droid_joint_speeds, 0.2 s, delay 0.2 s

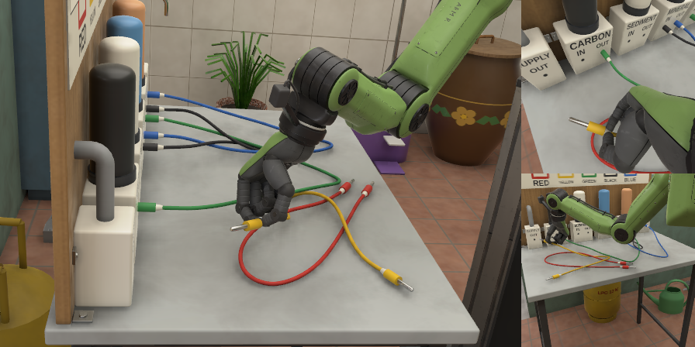R joints 31 15 84 -103 108, 606 -305 848, 43 34 -84, -22 -86 -46, 0, tips 17 36 106, 19 53 108, 6 45 62, -10 43 56. Torso joints 679. Base. Camera 1356 91 1317, -80 -43 -41, -51 85 9

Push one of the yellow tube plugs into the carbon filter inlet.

[0.38, 0.06, -0.71, -0.11, 0.84, 1.00, 0.000, -0.005, 0.000, 0.001, 0.008, 0.009, 0.000, 0.000, 0.000, 0.000, 0.000, 0.000, 0.000, 0.000, 0.000, 0.00]
